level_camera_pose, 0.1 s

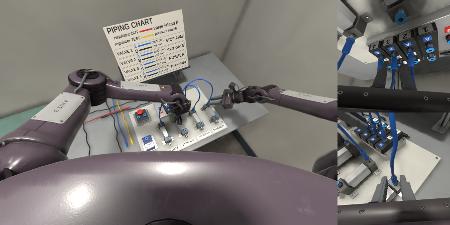R 267 635 412, -70 67 26, 35 0 94, 24. L 64 621 400, 6 77 63, -99 -2 12, 24. Base. Head 0 62. Camera 1563, 0 89 47, 100 0 0
R567659353430567526535500594024 L516655350506577563401498512024 B500500500 E500500

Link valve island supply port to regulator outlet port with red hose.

R573653351 L517648344511579561403494525024 E499500
